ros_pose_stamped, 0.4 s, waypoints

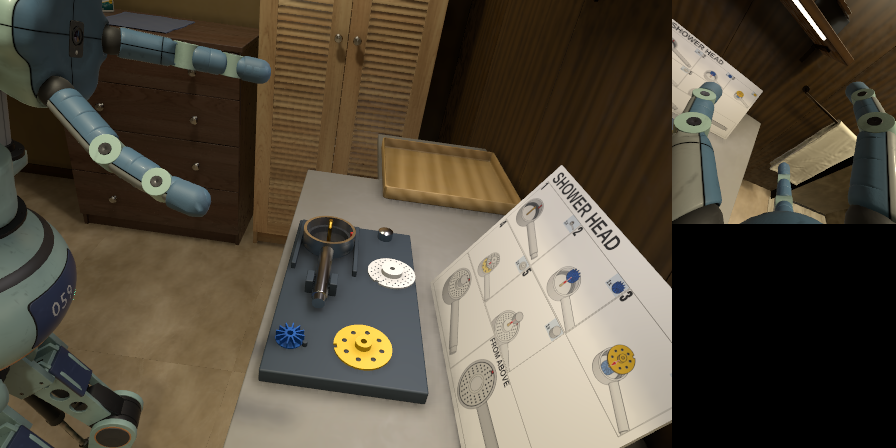R 348 -302 447, 98 -19 -8, -17 -96 22, 142, tips 0 -82 147, 71 41 147, -71 41 147. Base. Camera 379 -595 521, 14 84 -52, 99 -10 12
pose: {position: {x: 0.3477, y: -0.3022, z: 0.4474}, orientation: {x: 0.735, y: 0.011, z: 0.664, w: 0.140}}
gripper: {position: 0.1421}
thumb: {thumb_x: 0.0000, thumb_y: -0.0818, thumb_z: 0.1467}
index: {index_x: 0.0707, index_y: 0.0408, index_z: 0.1467}
middle: {middle_x: -0.0707, middle_y: 0.0408, middle_z: 0.1467}
base: {forward: 0.0000, left: 0.0000, turn_left: 0.000}

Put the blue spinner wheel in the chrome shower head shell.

pose: {position: {x: 0.3615, y: -0.2761, z: 0.4142}, orientation: {x: 0.783, y: -0.013, z: 0.618, w: 0.072}}
gripper: {position: 0.1223}
thumb: {thumb_x: 0.0000, thumb_y: -0.0698, thumb_z: 0.1467}
index: {index_x: 0.0594, index_y: 0.0344, index_z: 0.1462}
middle: {middle_x: -0.0594, middle_y: 0.0344, middle_z: 0.1462}
base: {forward: 0.0002, left: 0.0001, turn_left: 0.000}
